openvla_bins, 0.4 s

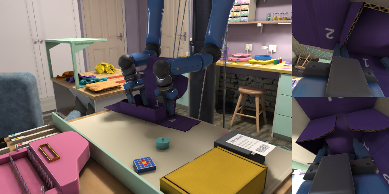R -30 38 1158, 31 95 0, 65 -21 73, 79. L 113 70 1100, 21 85 48, -76 -16 62, 6. Base. Camera 423, -3 -96 -29

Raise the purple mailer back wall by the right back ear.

98 68 136 86 130 105 118 127 135 128 152 134 109 4 128 128 128
